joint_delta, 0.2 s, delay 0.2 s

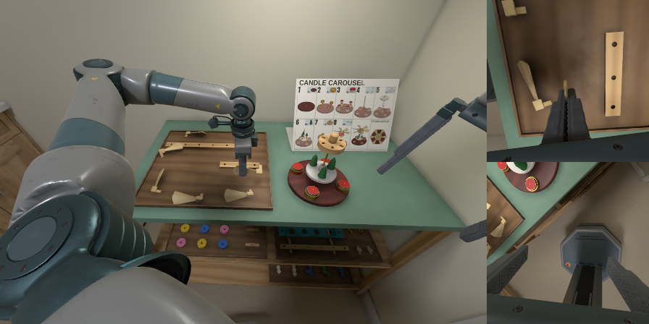R joints 98 28 -65 115 -65 98 -76, 453 -45 310, -10 25 -96, -20 -95 -22, 128. L joints 100 67 -107 122 -91 81 7, 487 369 67, 0 0 -100, 74 67 0, 2. Torso joints 657. Base. Head 40 43. Camera 119 55 567, 56 47 -68, 64 -77 0

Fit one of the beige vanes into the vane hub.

R507491496506483491523460 L508505512487539504483498 B500500500
